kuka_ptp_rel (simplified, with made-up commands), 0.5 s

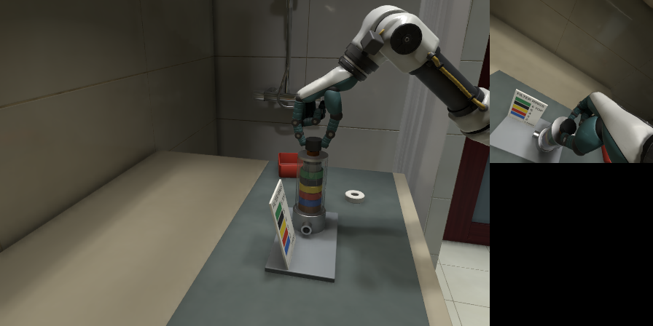R joints 34 8 96 0 -92 21, 577 -293 204, 4 10 -99, 94 -35 0, 14, tips 16 26 124, 15 66 125, 7 44 67, -9 40 60, -21 40 54. Torso joints 448. Base. Camera 718 346 410, -2 -93 -37, -100 2 -1

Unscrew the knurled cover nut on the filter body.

PTP_REL {A1 10.47, A2 11.49, A3 -16.60, A4 43.11, A5 -6.61, A6 -49.87}
GRIP(0.0)
SET_middle({middle_x 0.1, middle_y 1.1, middle_z -3.2})
SET_ring({ring_x -0.9, ring_y 1.6, ring_z -1.9})
SET_little({little_x -0.4, little_y 1.2, little_z -2.1})
